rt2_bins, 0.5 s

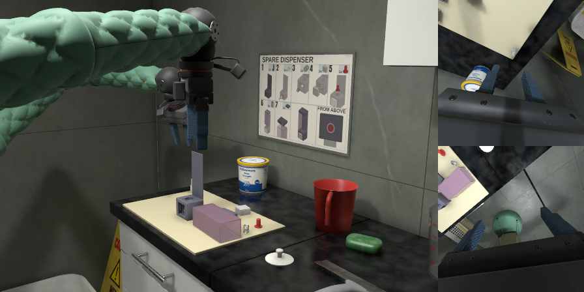R 705 -226 310, 0 0 -100, 0 -100 0, 110. L 751 330 199, 22 18 -96, -62 78 0, 45. Base. Camera 569 -1074 465, 21 96 -20, 98 -21 0

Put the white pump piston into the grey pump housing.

0 128 128 128 128 128 128 0 144 148 84 145 107 189 178 128 128 128
